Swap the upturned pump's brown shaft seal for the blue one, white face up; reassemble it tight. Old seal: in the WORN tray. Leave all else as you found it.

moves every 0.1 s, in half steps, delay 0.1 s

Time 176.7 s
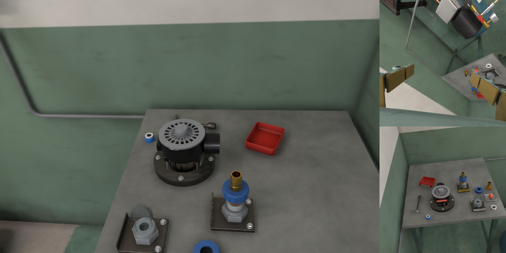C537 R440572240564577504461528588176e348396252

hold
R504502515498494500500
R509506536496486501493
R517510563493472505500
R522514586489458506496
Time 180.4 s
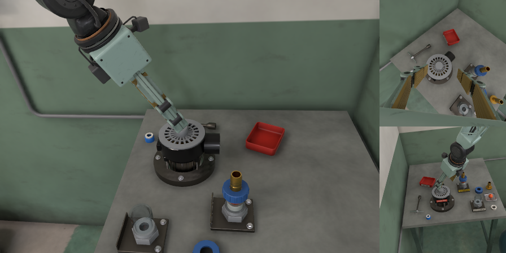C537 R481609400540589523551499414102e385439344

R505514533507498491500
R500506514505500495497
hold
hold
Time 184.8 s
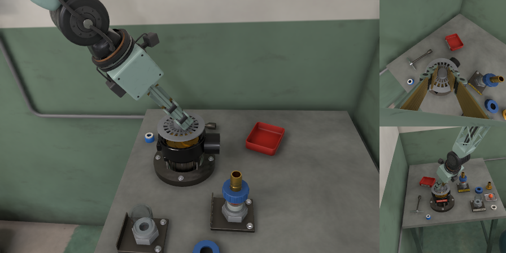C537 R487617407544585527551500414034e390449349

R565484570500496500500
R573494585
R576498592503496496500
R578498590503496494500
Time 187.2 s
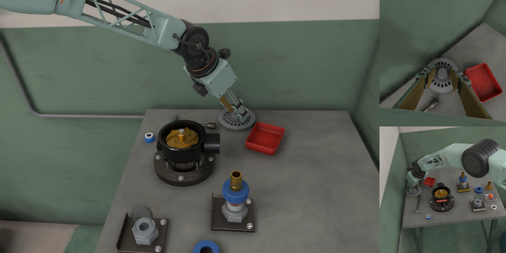C537 R529650455542586529557500418050e407524371

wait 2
R500478500500500502500
R500452500499504506500
R500418500498510514500
R496406497497520522500
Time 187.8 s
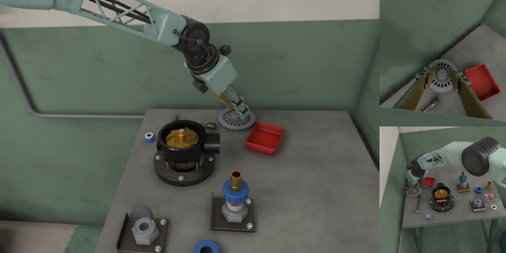C537 R529646455542586529556501417050e407521371

R490398488498532530500
R481402477499544534500
R472424468503554533500
R465450461506560529500
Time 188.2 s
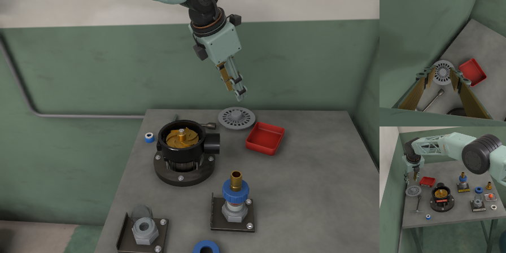C537 R527623452529594520531510406050e407519370

R460466456506564525500
R458478454505566523497
R455490451505566521500
R455494449505564521500
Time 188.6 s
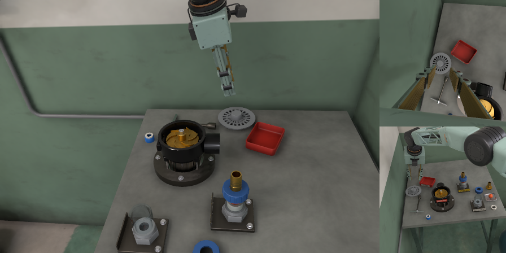C537 R519617444521597514484517403048e406504368

R455496449505564519500
R455500449503566519500
R455500449501566518500
R457500449501566518500
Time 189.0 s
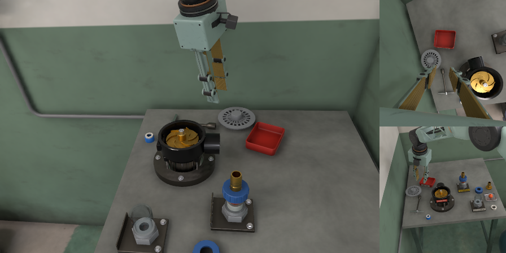C537 R510617433516598510440518422047e404490364

R457502449502566516497
R457500449500566516500
R457500449498566516500
R456502451498566514500
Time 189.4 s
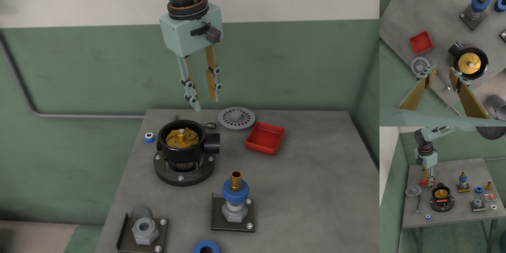C537 R501617423510599507410512459044e402481360

R455500451498566514500
R456498451498566512500
R460502454496562512500
R464500458494556511497
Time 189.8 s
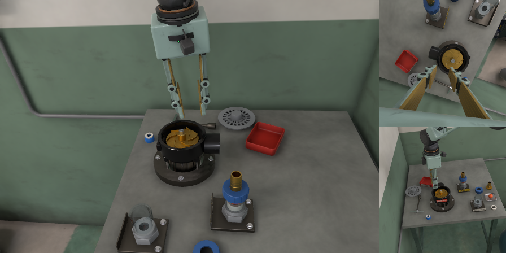C537 R492617413505600503400505506044e401472356

R472498468495542509500
R483502477497528508500
R492500489497514504500
R497500495
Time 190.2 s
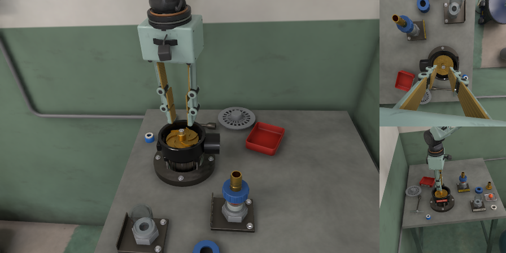C537 R487617407501600501406500533041e400470355

hold
hold
hold
hold
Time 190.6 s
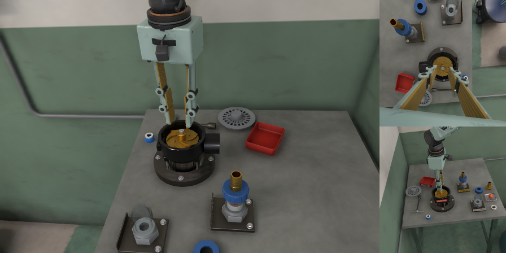C537 R487617407500600500406500533041e400470355

R500506500500510500495
R500514500500522500486
R502522500500530500500
R502524500500534500487
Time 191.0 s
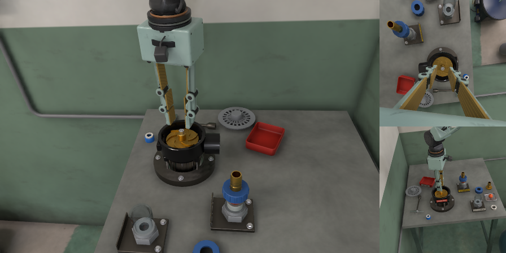C537 R487618407500600500408500540037e401471355

R500524500500530500500
R500524500500522500500
R500522500500512500500
R500520500
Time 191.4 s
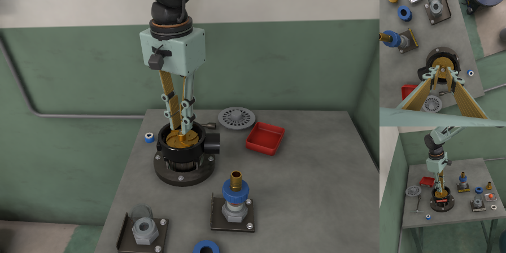C537 R487624407500600500419500559024e402475356

hold
hold
R500500500
R500500500500500500477
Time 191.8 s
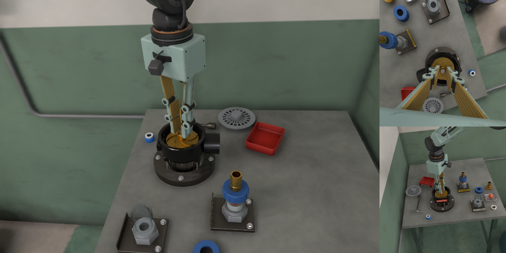C537 R487626407500600500420500560024e403476356

hold
hold
hold
hold
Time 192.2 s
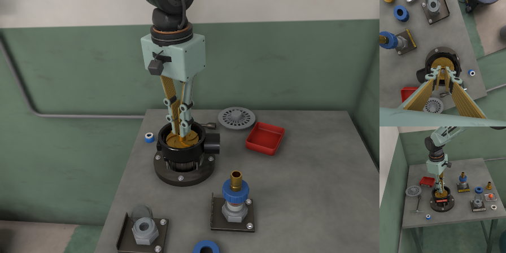C537 R487626407500600500420500560013e403476356

hold
hold
hold
R500500500500476500500
R500500500500454500500
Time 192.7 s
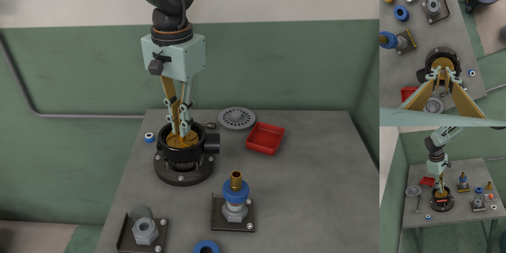C537 R487626407500600500416500555012e403476356

R500500500500442500500
R500500500502446500500
R500500500502464500500
hold
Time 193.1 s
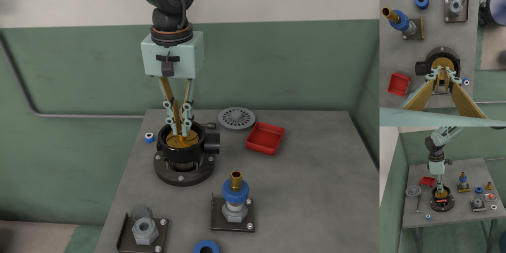C537 R487626407500600500403500524012e403476356

hold
hold
R500500500498466500500
R500500502500432500500
R500500502500414500500
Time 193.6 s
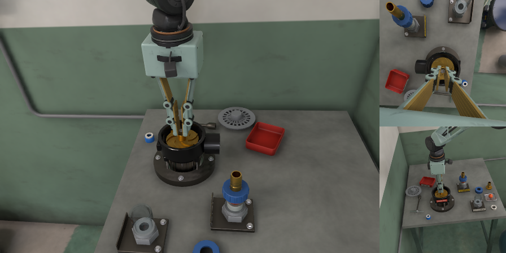C537 R487626407500600500401500513012e403476356

R500500500500414500500
R500500500500414500500
R500500500500416500500
R500500500500416500500
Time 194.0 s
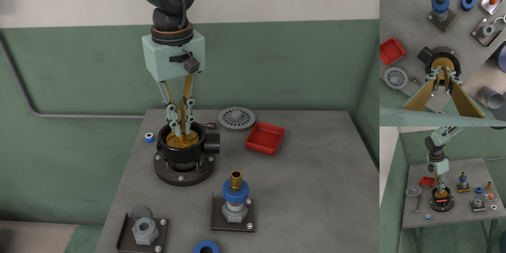C537 R487626407500600500416500446012e403476356

R500500500500414500500
R500500500500414500500
R500500500500414500500
R500500500502416500500
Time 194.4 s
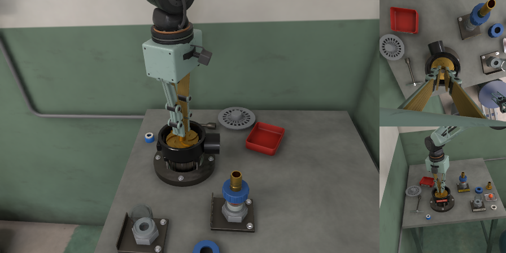C537 R487625407500600500462499407012e403476356

R500500500502414500500
R500500500500414500500
R500500500500414498500
R500500500500416498500
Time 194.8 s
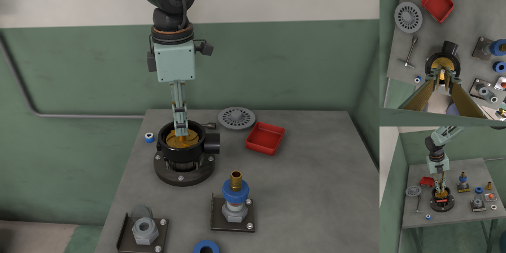C537 R487625407499600500524500403012e403476356

R500500500500416500500
R500500500500414500500
R500500500500414500500
R500500500500414500500
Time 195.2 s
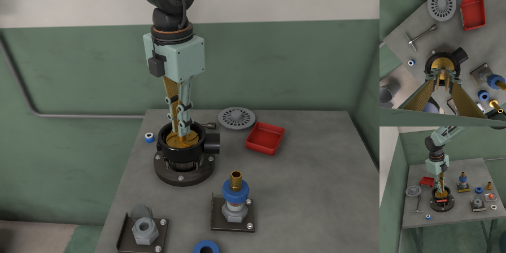C537 R487625407500600500576500435012e403476356

R500500500500414500500
R500500500500414500500
R500500500500416500500
R500500500500416500500
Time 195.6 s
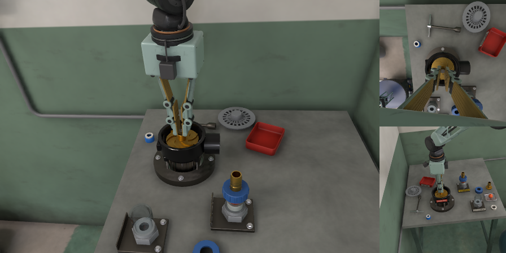C537 R487625407500600500600500491012e403476356

R500500500500414500500
R500500500500414500500
R500500500500414500500
R500500500500414500500
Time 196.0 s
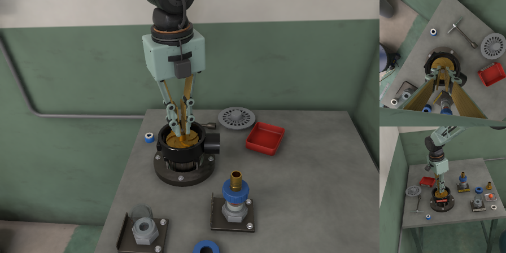C537 R487625407500600500587501550012e403476356

R500500500500414500500
R500500500502414500500
R500500500502416500500
R500500500500416500500
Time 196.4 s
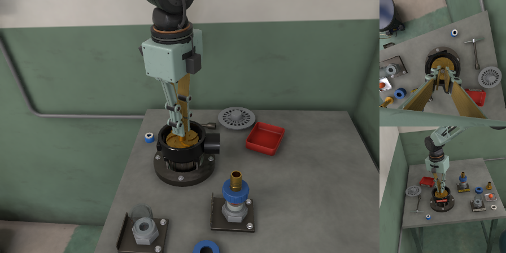C537 R487625407500600500541500591012e403476356

R500500500500414498500
R500500500500414498500
R500500500500424500510
R500500500500456500509
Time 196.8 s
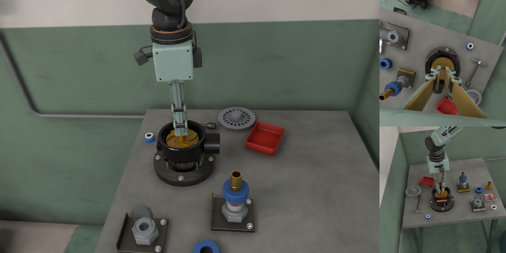C537 R487625407500600500488500599012e402475356

hold
hold
R502500502500510500500
R500500500500542500500
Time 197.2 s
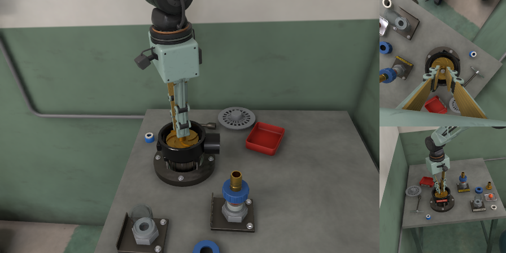C537 R487625407500600500469500595021e402475356

R500500500500570500500
R500500500500584500500
R500500500500586502500
R500500500500586502500
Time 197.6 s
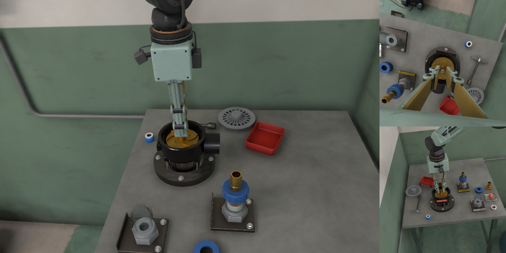C537 R487625407500600500518500598021e402476356

R500500500500586500500
R500500500500586500500
R500500500500586500500
R502500500500586500500
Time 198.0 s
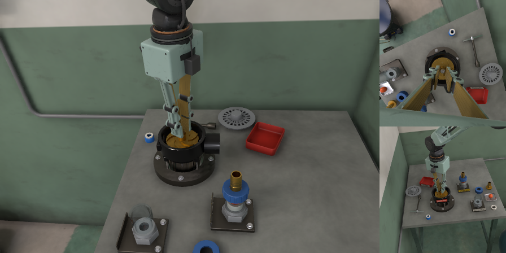C537 R487625407500600500572500569021e403476356

R500500500500584500500
R500500500500584500500
R500500500500586500500
R500500500500586500500
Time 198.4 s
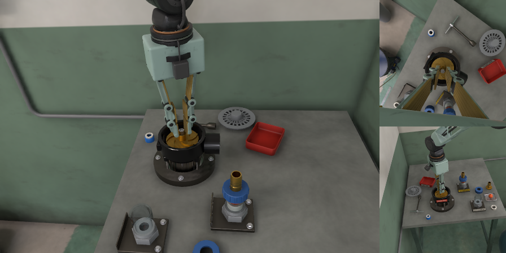C537 R487625407500600500599500515021e402475356

R500500500500586502500
R500498500500584502500
R500500500500584500500
R500500500500586500500
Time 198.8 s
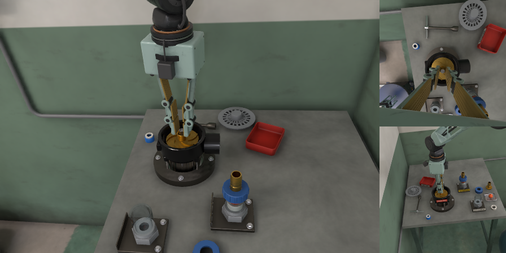C537 R487625407500600500589500455021e403476356

R500500500500586500500
R500500500500586500500
R500500500500584500500
R500500500500584500500
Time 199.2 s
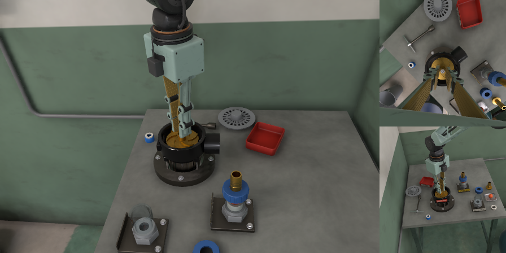C537 R487625407500600500546500411021e402475356

R500500500500586502500
R500500500500586502500
R500500500500586500500
R500502500500584500500
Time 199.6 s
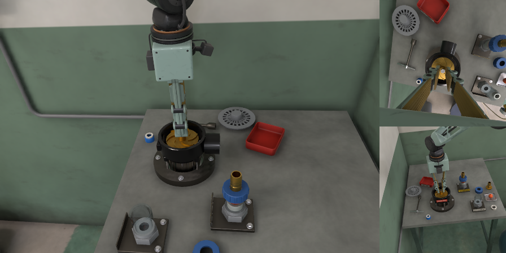C537 R487625407500600500493500400021e403476356

R500500500500584500500
R500498500500586500500
R500500500500586500500
R500500500500586500500
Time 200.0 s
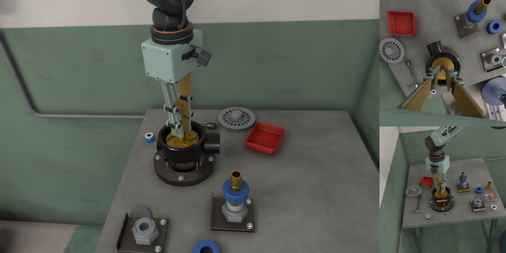C537 R487625407500600500431500428021e402475356

R500500500500584500500
R500500500500584500500
R500500500500586500500
R500500500500586500500
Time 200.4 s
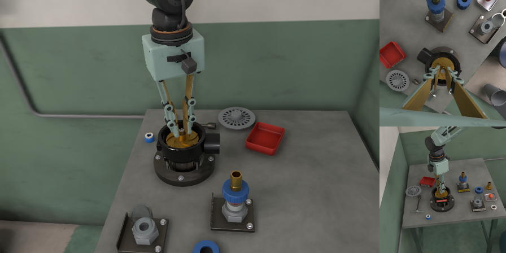C537 R487625407500600500402500481021e402475356

R500500500500570500500
R500498500500538500500
hold
hold
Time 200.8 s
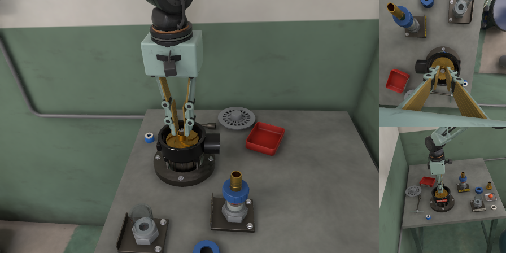C537 R487625407500600500402500522021e402475356

R500500500500498500479
hold
hold
hold
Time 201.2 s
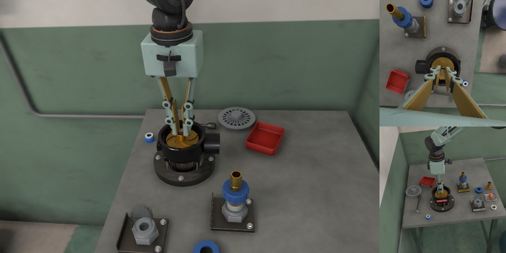C537 R487625407500600500402500521013e402475356

hold
hold
hold
hold
R500500500500466500500
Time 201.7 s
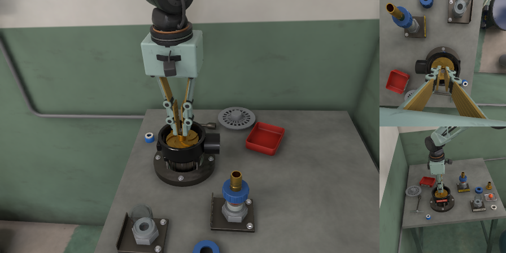C537 R487625407500600500402500521012e402475356

R500500500500432500500
R500500500500414500500
R500500500500414500500
R500500500500414500500
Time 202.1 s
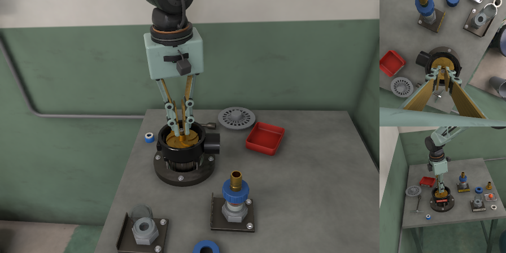C537 R487625407500600500406500467012e402475356

R500500500500414500500
R500500500500414500500
R500500500500416500500
R500500500500416500500
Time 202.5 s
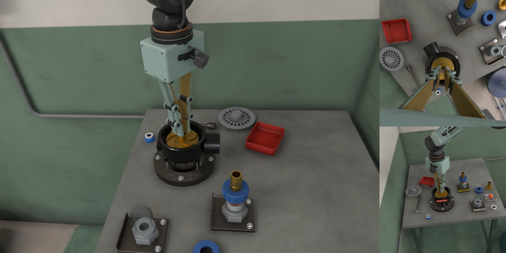C537 R487625407500600500443500418012e402476356

R500500500500414500500
R500500500500414500500
R500500500500416500500
R500500500500416500500
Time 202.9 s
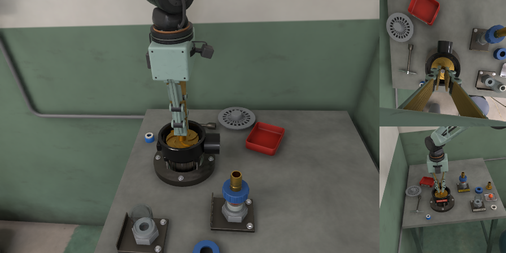C537 R487625407500600500493500400012e403476356

R500500500500414500500
R500500500500414500500
R500500500500414500500
R500500500500414500500
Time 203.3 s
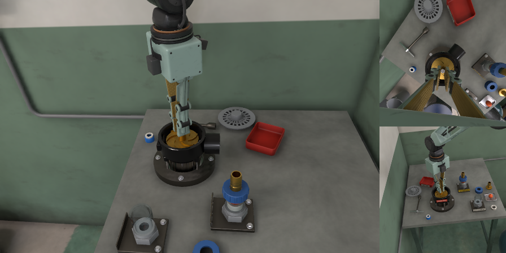C537 R487625407500600500552500415012e403476356

R500500500500414500500
R500500500500416500500
R500500500502416500500
R500500500502414500500
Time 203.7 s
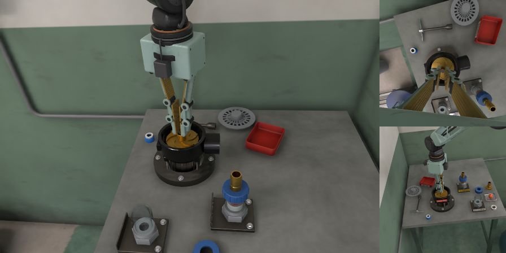C537 R487625407500600500595500468012e403476356

R500500500500414500500
R500500500500414500500
R500500500500414500500
R500500500500414500500
